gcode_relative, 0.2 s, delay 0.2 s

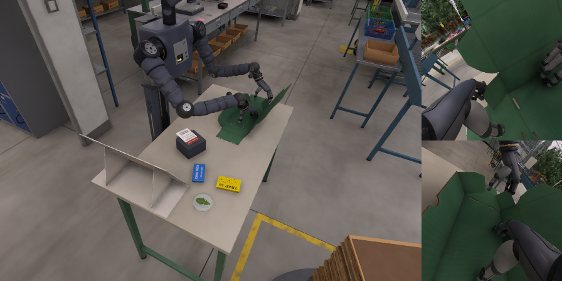R 535 87 816, 1 1 -100, 36 93 2, 96, tips 15 -11 123, 21 104 125, 4 104 125, -13 105 122, -28 103 103. L 554 293 847, 1 -17 -99, -100 -2 -1, 71, tips 15 -4 124, 21 -91 125, 4 -89 125, -12 -90 122, -28 -92 108. Base. Camera 912 -1082 1721, -35 65 -68, 86 50 4

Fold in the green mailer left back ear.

T1 G91 G1 X0.0 Y0.0 Z0.0 A0.0 B0.0 C0.0 S95.8
T2 G91 G1 X5.0 Y-25.4 Z3.0 A0.0 B0.0 C0.0 S68.5
